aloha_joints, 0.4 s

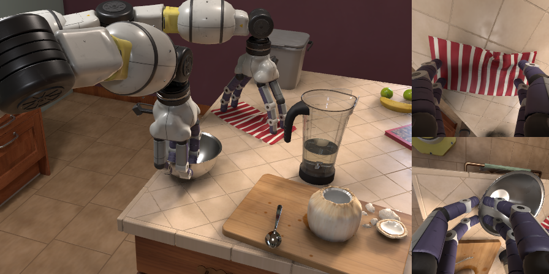R joints 120 -5 -119 78 -50 58 172, 682 189 76, 5 20 -98, 26 94 21, 8, tips 30 -15 233, 29 18 234, -29 20 234, -29 -13 233. L joints 97 34 -104 36 -79 89 -44, 933 630 23, 0 0 -100, 70 -72 0, 202, tips 29 116 235, 29 -117 234, -29 -117 234, -29 117 235. Torso joints 582. Camera 722 -990 816, 2 88 -48, 100 -1 2
[1.699, 0.585, -1.809, 0.626, -1.371, 1.561, -0.772, 1.00, 0.029, 0.116, 0.235, 0.029, -0.117, 0.234, -0.029, -0.117, 0.234, -0.029, 0.117, 0.235, 2.095, -0.079, -2.079, 1.367, -0.874, 1.012, 3.007, 0.04, 0.030, -0.015, 0.233, 0.029, 0.018, 0.234, -0.029, 0.020, 0.234, -0.029, -0.013, 0.233, 0.582]

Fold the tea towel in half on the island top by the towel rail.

[1.703, 0.610, -1.816, 0.644, -1.370, 1.566, -0.488, 1.00, 0.029, 0.116, 0.235, 0.029, -0.117, 0.234, -0.029, -0.117, 0.234, -0.029, 0.116, 0.235, 2.095, -0.078, -2.079, 1.368, -0.875, 1.009, 3.007, 0.00, 0.029, 0.006, 0.223, 0.029, -0.015, 0.218, -0.029, -0.015, 0.217, -0.029, 0.018, 0.218, 0.582]
